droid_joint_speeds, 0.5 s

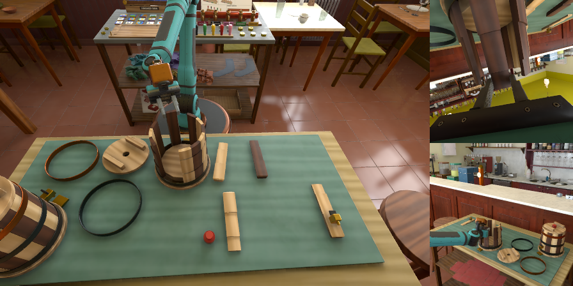R joints -9 -25 134 103 31 -112, 554 192 204, 76 63 -17, -64 77 0, 36. Base. Camera 1002 485 661, -62 -18 -76, -32 95 3

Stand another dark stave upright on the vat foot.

[0.00, 0.01, 0.03, 0.05, 0.01, -0.06, 0.76, 0.000, 0.000, 0.000]
